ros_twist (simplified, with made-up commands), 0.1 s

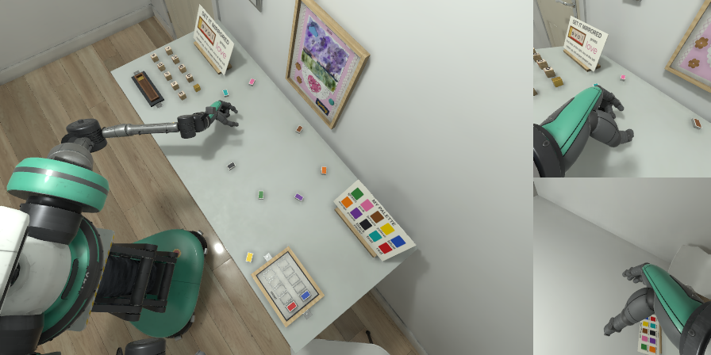R 516 -99 559, 67 72 17, 74 -65 -13, 96, tips 15 -12 123, 21 106 124, 4 106 125, -13 107 122, -28 104 102. L 371 624 64, 72 14 -68, 21 -98 1, 26, tips 15 -18 125, 15 -76 126, 6 -44 74, -10 -40 66, -22 -39 59. Base. Camera 538 46 1004, -2 35 -94, 99 12 3

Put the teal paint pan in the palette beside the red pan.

right_twist: {linear: {x: 0.000, y: 0.000, z: 0.000}, angular: {x: 0.00, y: 0.00, z: 0.00}}
right_gripper: {position: 0.096}
right_thumb: {thumb_x: 0.000, thumb_y: 0.000, thumb_z: 0.000}
right_index: {index_x: 0.000, index_y: 0.000, index_z: 0.000}
right_middle: {middle_x: 0.000, middle_y: 0.000, middle_z: 0.000}
right_ring: {ring_x: 0.000, ring_y: 0.000, ring_z: 0.000}
right_little: {little_x: 0.000, little_y: 0.000, little_z: 0.000}
left_twist: {linear: {x: -0.110, y: 0.221, z: -0.021}, angular: {x: -0.04, y: 0.17, z: 0.37}}
left_gripper: {position: 0.026}
left_thumb: {thumb_x: 0.000, thumb_y: 0.000, thumb_z: 0.000}
left_index: {index_x: 0.000, index_y: 0.000, index_z: 0.000}
left_middle: {middle_x: 0.000, middle_y: 0.000, middle_z: 0.000}
left_ring: {ring_x: 0.000, ring_y: 0.000, ring_z: 0.000}
left_little: {little_x: 0.000, little_y: 0.000, little_z: 0.000}
cmd_vel: {linear: {x: 0.000, y: 0.000}, angular: {z: 0.00}}
